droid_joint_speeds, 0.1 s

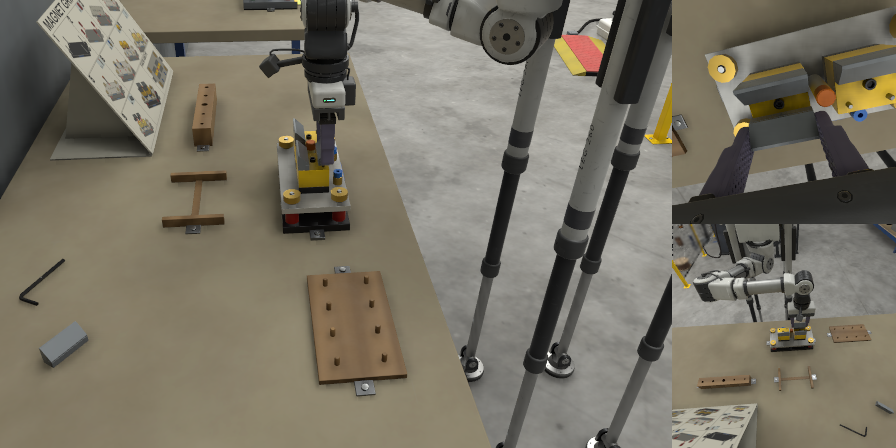R joints 37 98 -79 123 -77 94 -93, 597 170 120, 0 0 -100, 0 -100 0, 56. Torso joints 620. Base. Camera 688 1062 608, -10 -81 -58, -99 11 2

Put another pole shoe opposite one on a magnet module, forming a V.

[0.00, -0.04, -0.09, 0.02, -0.08, -0.05, 0.01, 0.59, 0.000, 0.000, 0.000, 0.00]
